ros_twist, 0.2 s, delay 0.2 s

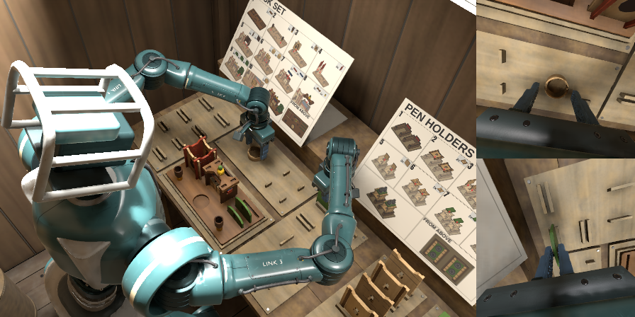R 560 -212 74, 0 1 -100, -99 10 0, 12. L 545 64 42, 0 0 -100, 11 99 0, 62. Base. Camera -95 -573 1191, 40 45 -80, 74 -67 -1

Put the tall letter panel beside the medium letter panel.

right_twist: {linear: {x: -0.002, y: 0.002, z: 0.030}, angular: {x: 0.00, y: 0.00, z: 0.00}}
right_gripper: {position: 0.000}
left_twist: {linear: {x: 0.000, y: 0.000, z: 0.000}, angular: {x: 0.00, y: 0.00, z: 0.00}}
left_gripper: {position: 0.062}
cmd_vel: {linear: {x: 0.000, y: 0.000}, angular: {z: 0.00}}
